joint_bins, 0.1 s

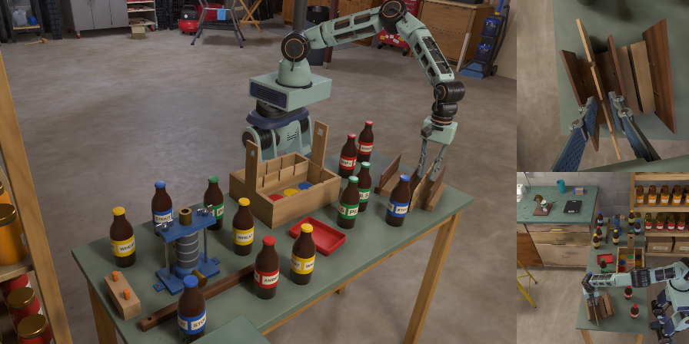R joints -29 63 -45 79 48 58 53, 621 26 98, 0 0 -100, -98 -19 0, 26. Torso joints 431. Base. Camera 1082 -1294 779, -60 63 -49, 71 70 5

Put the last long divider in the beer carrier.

128 129 128 128 128 128 128 48 128 128 128 128
